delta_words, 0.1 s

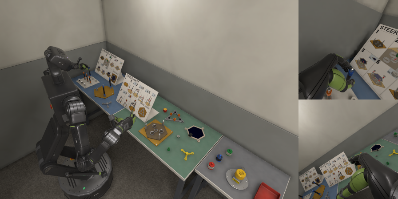R -128 763 785, -33 31 89, 94 0 35, 96, tips 15 -12 123, 21 106 124, 4 106 125, -13 107 122, -28 104 102. L -655 1021 1797, 68 66 30, 41 -1 -91, 28, tips 15 -25 124, 23 -69 126, 6 -68 126, -10 -40 66, -21 -39 60. Base. Camera 1141, 3 63 78, 100 -4 0

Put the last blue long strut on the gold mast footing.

R right 0 tipaway 0t500500500i500500500r500500500 L right 0 close 2t500497500i501503500m500503500r500500499l501500499 B500500500
